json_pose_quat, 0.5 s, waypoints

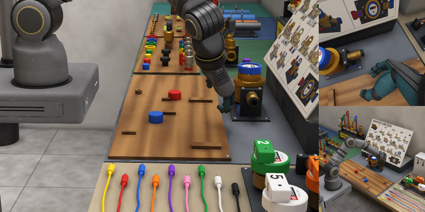R 485 -105 894, -14 78 -61, 51 -47 -72, 43, tips 13 12 104, 20 67 106, 5 67 105. Base. Camera 389 -1261 1264, -3 95 -32, 100 3 0
{"arm": {"position": [0.485, -0.105, 0.894], "rotation": [0.439, -0.855, -0.272, -0.055], "gripper": 0.043, "thumb": [0.013, 0.012, 0.104], "index": [0.020, 0.067, 0.106], "middle": [0.005, 0.067, 0.105]}, "base": [0.000, 0.000, 0.000]}

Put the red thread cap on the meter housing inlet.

{"arm": {"position": [0.421, 0.011, 0.880], "rotation": [0.153, -0.936, -0.317, 0.020], "gripper": 0.042, "thumb": [0.013, 0.011, 0.104], "index": [0.020, 0.067, 0.105]}}
